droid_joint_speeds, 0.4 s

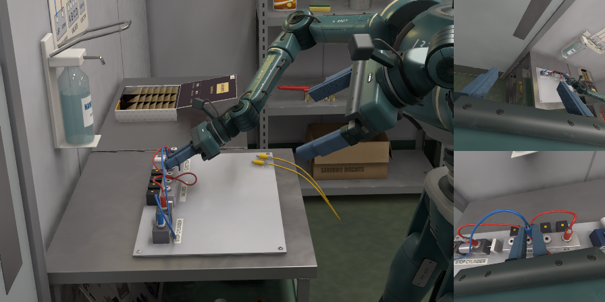R joints 83 47 -116 97 2 -42 -76, 617 -236 96, 86 7 -50, 7 -100 -1, 12. L joints 4 72 50 106 -75 90 10, 393 444 446, 73 -44 -53, -28 -89 37, 110. Torso joints 467. Base. Camera 554 1345 795, -4 -92 -39, -100 6 -3

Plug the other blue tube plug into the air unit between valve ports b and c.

[-0.12, -0.09, 0.05, -0.04, -0.14, -0.10, 0.10, 1.00, 0.00, 0.00, 0.00, 0.00, 0.00, 0.00, 0.00, 0.00, 0.000, 0.000, 0.000, 0.000]
